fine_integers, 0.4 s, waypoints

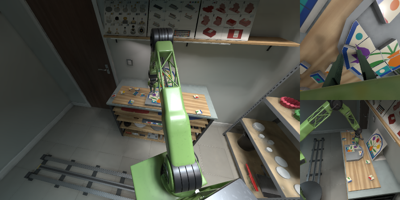R 885 -185 952, 0 0 -100, -85 -53 0, 38. Base. Camera 17 167 1740, 67 -24 -70, -34 -94 0
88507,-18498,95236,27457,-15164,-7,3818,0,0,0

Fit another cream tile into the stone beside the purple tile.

88495,-18475,94277,27523,-15045,-8,2806,6,-1,0
